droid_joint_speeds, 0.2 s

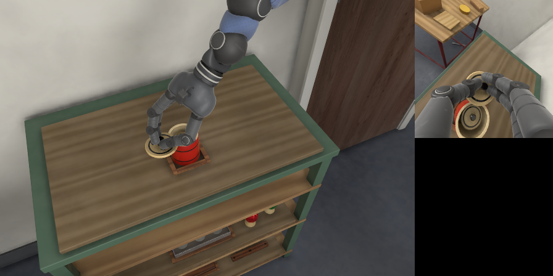R joints 87 57 -103 108 -35 -15 156, 870 -244 154, 54 37 -76, 81 -47 34, 3, tips 0 -15 176, 15 3 175, -15 17 178. Torso joints 778. Base. Camera 667 236 746, 12 -64 -76, -99 -16 -2

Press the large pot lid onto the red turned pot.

[0.00, 0.03, 0.00, 0.02, 0.00, 0.01, -0.01, 1.00, 0.000, 0.000, 0.000, 0.000, 0.000, 0.000, 0.000, 0.000, 0.000, 0.000, 0.000, 0.000, 0.00]
